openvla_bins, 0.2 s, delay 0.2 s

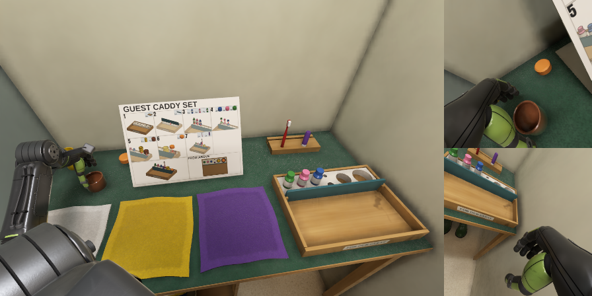R 512 280 309, 2 75 66, 28 -63 72, 42, tips 15 18 124, 21 75 125, 4 75 125, -12 76 122, -28 78 109. L -470 90 703, 1 75 67, 28 64 -72, 88, tips 15 5 124, 21 -98 126, 4 -98 125, -13 -99 122, -28 -98 106. Base. Head 30 42. Camera 611, 0 -74 -67

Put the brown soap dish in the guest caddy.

128 128 128 128 128 128 112 128 128 128 128 128 128 128 128 128 128 128 128 128 128 128 129 128 128 128 128 128 232 128 128 128 128 128 128 128 128 128 128 128 128 128 128 128 128 128 128 128 128
